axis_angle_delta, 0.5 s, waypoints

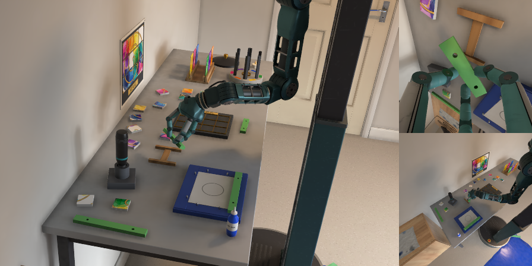R 398 223 102, 40 28 -87, -91 24 -34, 30, tips 0 -22 152, 22 13 153, -19 11 152. Base. Camera 35 1629 916, 17 -86 -48, -97 -23 8

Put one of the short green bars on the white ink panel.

position: -6.8 11.2 0.0; rotation: -0.03 0.10 0.99 18.8; gripper: 1.5; thumb: 0.1 0.4 -0.1; index: -1.1 -0.8 -0.5; middle: 0.7 0.1 -0.1
base: 0.1 0.0 0.0
